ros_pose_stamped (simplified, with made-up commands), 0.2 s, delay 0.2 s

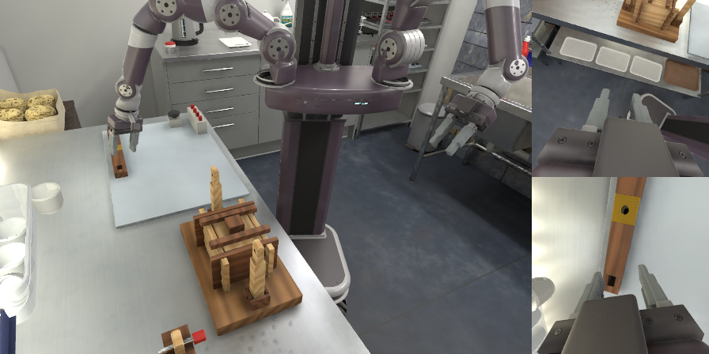R 93 -689 78, 2 -27 -96, -68 70 -21, 58. L 396 205 273, 31 -59 -75, -89 -46 0, 36. Base. Camera 1088 -285 673, -81 7 -58, 5 100 4
right_pose: {position: {x: 0.0931, y: -0.6892, z: 0.0780}, orientation: {x: 0.363, y: -0.922, z: 0.129, w: 0.038}}
right_gripper: {position: 0.0577}
left_pose: {position: {x: 0.3957, y: 0.2045, z: 0.2735}, orientation: {x: 0.800, y: -0.484, z: 0.304, w: 0.185}}
left_gripper: {position: 0.0359}
base: {forward: 0.0000, left: 0.0000, turn_left: 0.000}

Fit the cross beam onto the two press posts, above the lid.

right_pose: {position: {x: 0.0363, y: -0.7330, z: 0.0534}, orientation: {x: 0.212, y: -0.977, z: 0.017, w: 0.003}}
left_pose: {position: {x: 0.3955, y: 0.2042, z: 0.2736}, orientation: {x: 0.800, y: -0.484, z: 0.304, w: 0.185}}
